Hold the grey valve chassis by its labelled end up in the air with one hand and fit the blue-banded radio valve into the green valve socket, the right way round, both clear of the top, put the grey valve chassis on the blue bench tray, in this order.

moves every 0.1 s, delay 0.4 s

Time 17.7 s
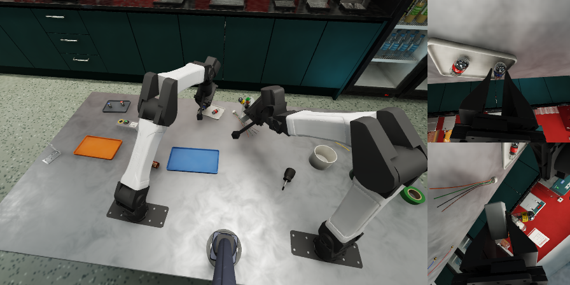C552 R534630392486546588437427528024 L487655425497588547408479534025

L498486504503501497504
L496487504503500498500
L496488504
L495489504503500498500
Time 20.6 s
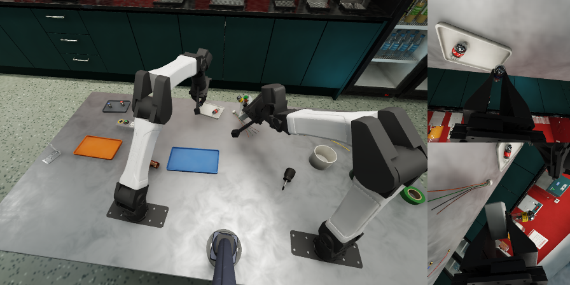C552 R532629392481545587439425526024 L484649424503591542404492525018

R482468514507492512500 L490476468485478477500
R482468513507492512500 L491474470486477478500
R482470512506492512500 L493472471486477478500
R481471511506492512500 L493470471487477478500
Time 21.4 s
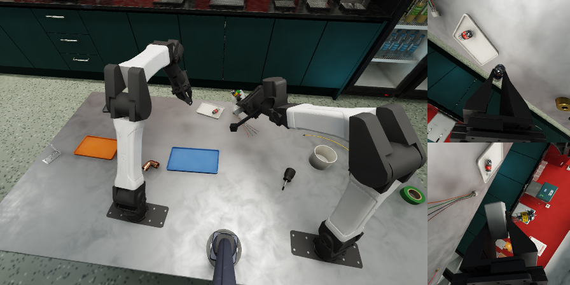C552 R525623394465541584447417518024 L473637412524594526406529482018

R471470503505488513500 L494470473486477478500
R470471501505488513500 L494469473486477479500
R469472500504487513500 L495467474486477479500
R469472499504487513500 L495467475486477479500
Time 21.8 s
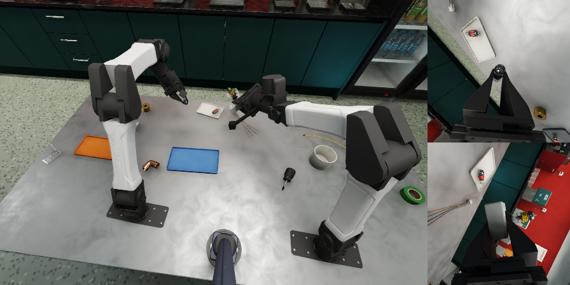C552 R520620394456539581451414515024 L469632406534591522417540461018

R467471497504486513500 L495466475486476478500
R465471495504485514500 L495467474485476478500
R463472492504484514500 L495467475485477478500
R461473490503483514500 L495467476485477478500
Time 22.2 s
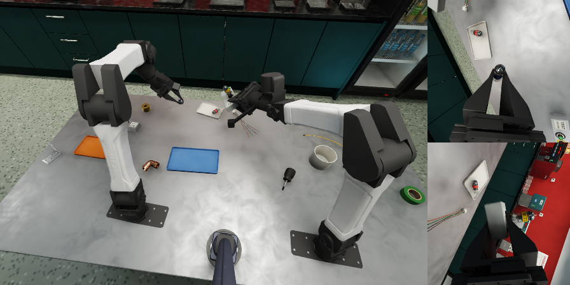C552 R515618393447536576456411512024 L466627400544588519434546441018

R460474488502482514500 L495467476486477479500
R460475486502482514500 L495467476485477479500
R459475484501481514500 L494467476485477479500
R459476481500480514500 L494467476485477478500
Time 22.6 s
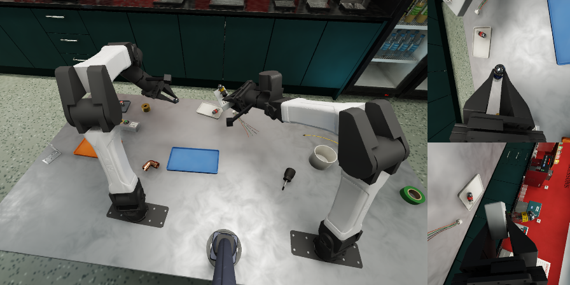C552 R509616391437533570462408509024 L463621394554582519456547423018

R459478479500479514500 L494468476485478478500
R459479476499479514500 L494470476485478478500
R459480473498478514500 L494470476485478477500
R460482471497477514500 L494471477485478477500
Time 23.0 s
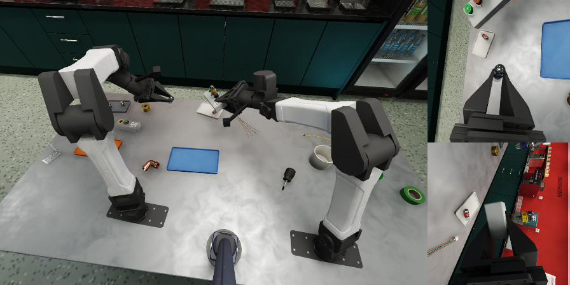C552 R501614388426530560468406508024 L460614389562575522480543412018

R459482468497476514500 L494471476485478477500
R460483466496475513500 L494473476485478477500
R461484463495474513500 L494474476486478477500
R462485460495474512500 L493476477486479476500
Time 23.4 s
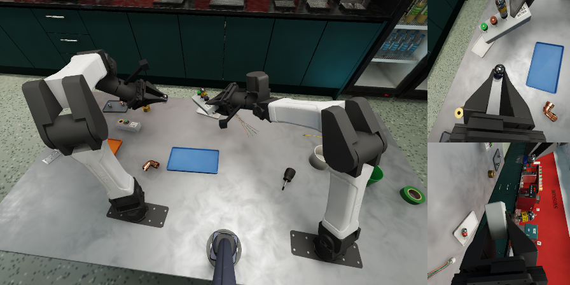C552 R492614382415526547474404508024 L457608383569567527504533406018

R464487458494473512500 L493479478486479476500
R466489455493473511500 L493481479487480476500
R468491455493473511500 L493485480488481477500
R472492457493474510500 L494488481491482478500
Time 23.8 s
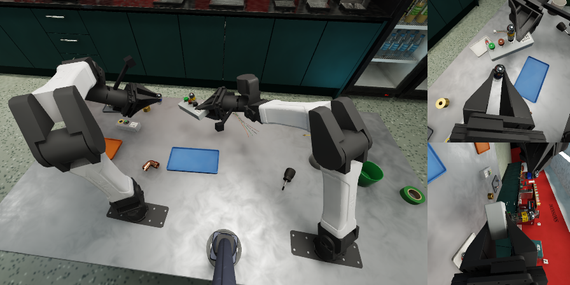C552 R483614374407522528480403511024 L455603377573559534527520406018

R476493461494476509500 L495491483492484480500
R480493467495479507500 L497496485494487483500
R485493474497483506500 L498500488496490486500
R488492481499487506500 L499503491497493490500
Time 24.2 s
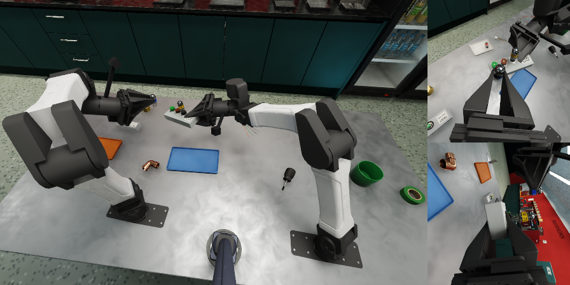C552 R475614363402517507484403515024 L452600371576550542547504412018

R492492487 L500503494499495492500
hold
R495492495502495504500
hold
